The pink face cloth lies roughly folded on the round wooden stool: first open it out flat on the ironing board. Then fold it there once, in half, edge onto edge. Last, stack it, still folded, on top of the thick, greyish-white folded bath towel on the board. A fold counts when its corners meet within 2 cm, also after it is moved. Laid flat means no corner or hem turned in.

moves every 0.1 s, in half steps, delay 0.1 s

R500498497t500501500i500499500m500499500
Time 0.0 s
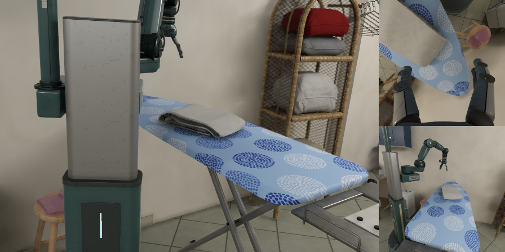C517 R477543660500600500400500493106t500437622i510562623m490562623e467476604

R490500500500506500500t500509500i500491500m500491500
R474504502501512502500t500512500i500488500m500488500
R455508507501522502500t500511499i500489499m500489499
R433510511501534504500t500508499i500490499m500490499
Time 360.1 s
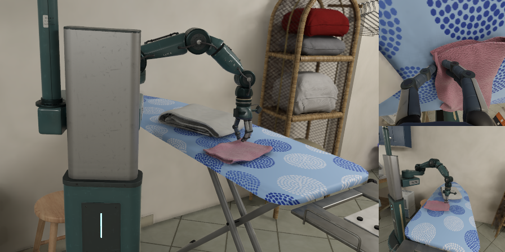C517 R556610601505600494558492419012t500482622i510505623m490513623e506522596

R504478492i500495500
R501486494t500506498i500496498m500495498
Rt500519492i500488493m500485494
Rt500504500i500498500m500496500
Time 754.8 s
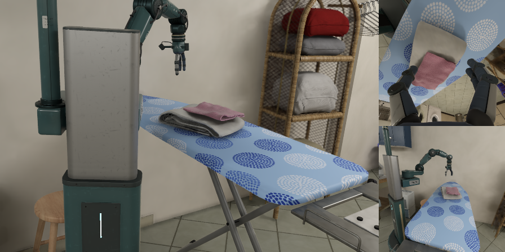C517 R489560674507600502517496599089t500448622i510551623m490551623e460496621

R469484483497492510500
R484492489
R496496495
hold
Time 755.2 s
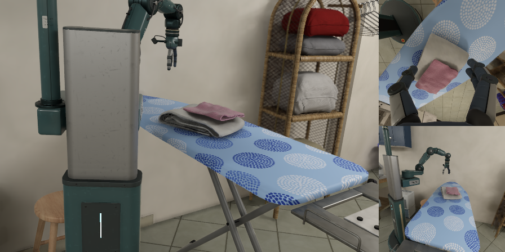C517 R481556670500600501511499599089t500448622i510551623m490551623e457493618

hold
hold
hold
hold
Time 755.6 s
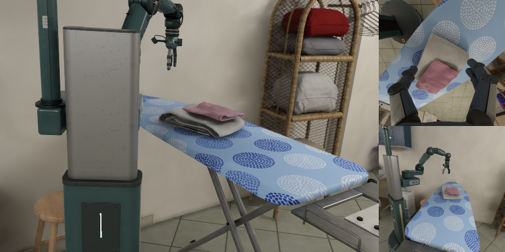C517 R481556670500600501511499599089t500448622i510551623m490551623e457493618

hold
hold
hold
hold
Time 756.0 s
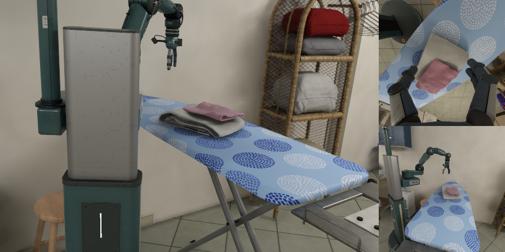C517 R481556670500600501511499599089t500448622i510551623m490551623e457493618

hold
hold
hold
hold
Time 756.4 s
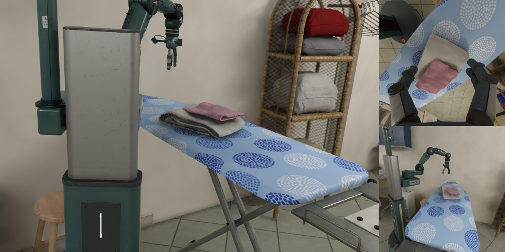C517 R481556670500600501511499599089t500448622i510551623m490551623e457493618

done
